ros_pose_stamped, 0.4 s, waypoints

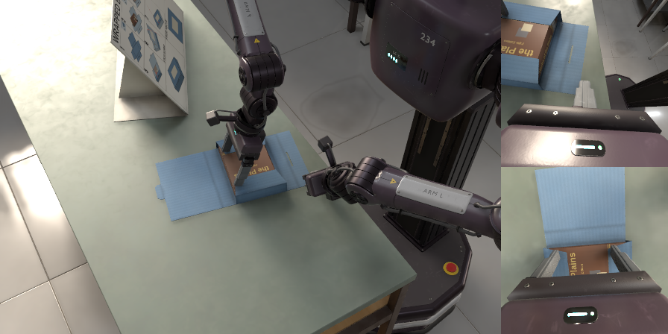R 491 -167 41, 29 -11 -95, -35 -94 0, 97. L 346 -34 16, -20 -67 -72, -96 29 0, 0. Base. Camera 1006 609 1213, -36 -50 -79, -79 61 -2
right_pose: {position: {x: 0.4908, y: -0.1671, z: 0.0414}, orientation: {x: 0.971, y: -0.176, z: 0.157, w: 0.028}}
right_gripper: {position: 0.0966}
left_pose: {position: {x: 0.3458, y: -0.0338, z: 0.0156}, orientation: {x: 0.554, y: -0.743, z: 0.224, w: 0.302}}
left_gripper: {position: 0.0000}
base: {forward: 0.0000, left: 0.0000, turn_left: 0.000}

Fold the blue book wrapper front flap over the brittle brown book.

right_pose: {position: {x: 0.4889, y: -0.1694, z: 0.0370}, orientation: {x: 0.972, y: -0.176, z: 0.155, w: 0.026}}
right_gripper: {position: 0.0959}
left_pose: {position: {x: 0.3481, y: -0.0352, z: 0.0253}, orientation: {x: 0.556, y: -0.742, z: 0.227, w: 0.300}}
left_gripper: {position: 0.0004}
base: {forward: 0.0004, left: 0.0004, turn_left: 0.000}
